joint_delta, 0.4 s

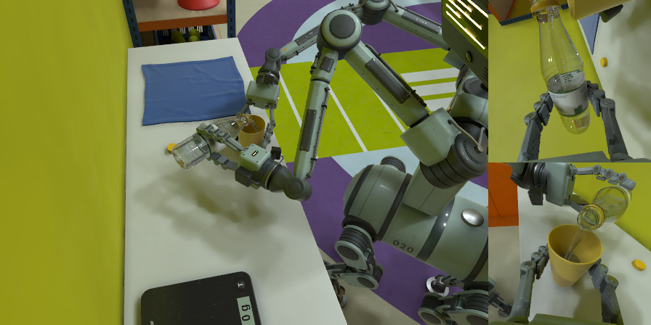R joints 102 4 -113 73 0 41 -87, 524 276 52, -25 87 -42, 96 28 0, 66. L joints 118 -14 124 132 -18 -106 -39, 565 402 126, 100 -4 -1, -1 0 -100, 59. Torso joints 221. Camera 156 867 725, 37 -56 -74, -84 -55 0

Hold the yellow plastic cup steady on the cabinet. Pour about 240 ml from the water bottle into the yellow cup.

R500500500500500500500497 L519510512501484508474492
